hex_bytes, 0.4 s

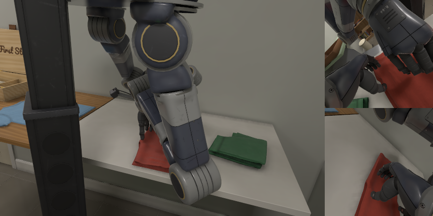R -38 398 739, -1 100 0, 24 0 97, 55, tips 15 12 125, 21 82 125, 4 82 125, -12 82 122, -27 85 109. L 80 396 711, 0 100 0, 25 0 97, 56, tips 15 -11 124, 21 -82 125, 4 -82 125, -12 -82 121, -28 -84 109. Base. Camera 462, 3 37 93, 100 -7 0

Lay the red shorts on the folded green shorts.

7EE8018638008008006C18008008008008008008008008008008008008008008007E87F28718008008006C0800800800800800800800800800800800800800800800800800800
